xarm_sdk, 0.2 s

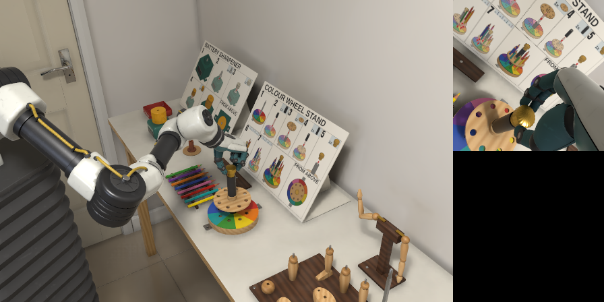R 419 -484 986, 0 0 -100, 92 -39 0, 25, tips 15 28 124, 24 68 125, 7 68 125, -10 42 56, -22 42 51. Base. Camera -479 -1055 1746, 70 45 -55, 52 -86 -5
arm.set_servo_cartesian([418.7, -484.1, 986.4, 180.0, -0.1, 66.8])
arm.set_gripper_position(224)
arm.move_thumb(15.3, 27.7, 123.6)
arm.move_index(23.8, 68.2, 124.8)
arm.move_middle(6.6, 67.8, 124.6)
arm.move_ring(-10.3, 41.9, 56.0)
arm.move_little(-22.0, 42.1, 50.8)
base.move(0.0, 0.0, 0.0)

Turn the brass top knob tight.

arm.set_servo_cartesian([419.1, -484.2, 986.2, 180.0, -0.2, 42.3])
arm.set_gripper_position(94)
arm.move_thumb(16.9, 42.2, 119.6)
arm.move_index(22.6, 61.5, 123.5)
arm.move_middle(6.4, 62.4, 122.9)
arm.move_ring(-10.5, 42.1, 55.9)
arm.move_little(-21.6, 42.2, 50.6)
base.move(-0.1, -0.1, 0.0)
